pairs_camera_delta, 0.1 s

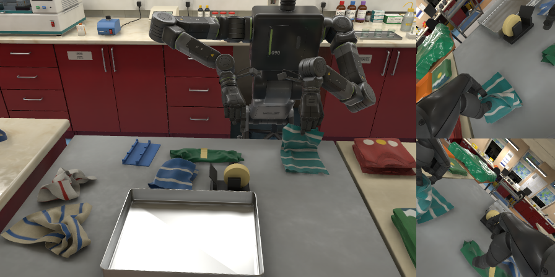R 107 -47 1249, 4 94 33, 21 31 -93, 54, tips 15 -1 124, 15 94 126, 6 44 74, -10 40 66, -22 39 60. L 334 -26 1247, 2 77 63, 10 -63 77, 0, tips 15 -38 123, 16 -54 125, 7 -45 63, -10 -42 56, -22 -42 51. Base. Camera 1520, 0 -86 -51

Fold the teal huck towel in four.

R: position x=+0 y=+0 z=+0 rotation rx=-0.1 ry=+0.0 rz=+0.0 thumb thumb_x=+0 thumb_y=+0 thumb_z=+0 index index_x=+0 index_y=+0 index_z=+0 middle middle_x=+0 middle_y=+0 middle_z=+0 ring ring_x=+0 ring_y=+0 ring_z=+0 little little_x=+0 little_y=+0 little_z=+0 | L: position x=-1 y=+17 z=-13 rotation rx=+6.8 ry=+0.8 rz=-0.5 thumb thumb_x=+1 thumb_y=-12 thumb_z=-4 index index_x=+2 index_y=+12 index_z=-5 middle middle_x=+0 middle_y=+0 middle_z=+0 ring ring_x=+1 ring_y=+0 ring_z=+0 little little_x=+1 little_y=+1 little_z=+0 | base forward=+0 left=+0 turn_left=+0.0
